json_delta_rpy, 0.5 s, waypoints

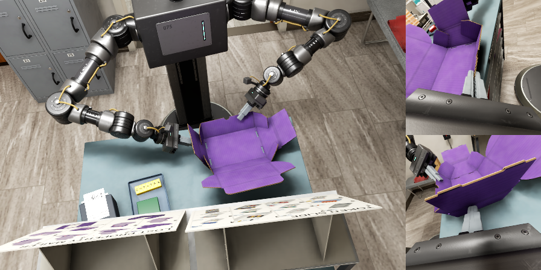R 517 -70 63, 20 85 -49, 97 -22 0, 0. L 436 142 51, 35 -76 -55, -84 1 -55, 3. Base. Camera 1301 -113 1279, -55 6 -83, 23 97 -8

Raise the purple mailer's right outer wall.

{"right": {"position": {"x": 2.8, "y": 48.3, "z": 3.7}, "rotation": {"roll": -9.5, "pitch": 2.1, "yaw": -0.1}}, "left": {"position": {"x": 2.3, "y": 0.1, "z": -7.9}, "rotation": {"roll": 0.1, "pitch": 1.2, "yaw": -0.1}, "grip": 0.00}, "base": {"forward": 0.0, "left": 0.0, "turn_left": -0.1}}
